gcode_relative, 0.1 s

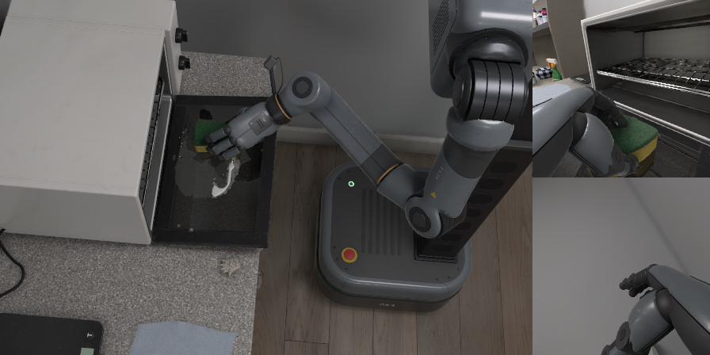R 533 -111 1385, 58 80 -14, 77 -48 43, 96, tips 17 -13 122, 29 106 124, 6 107 125, -18 107 121. L 523 126 941, 59 -16 -79, -51 -83 -21, 42, tips 17 -17 124, 26 -74 125, 6 -78 125, -15 -72 121. Camera 419 884 2312, 0 -44 -90, -100 -8 4

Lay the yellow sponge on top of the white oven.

T2 G91 G1 X-8.2 Y-0.3 Z1.3 A0.3 B0.0 C1.3 S28.3
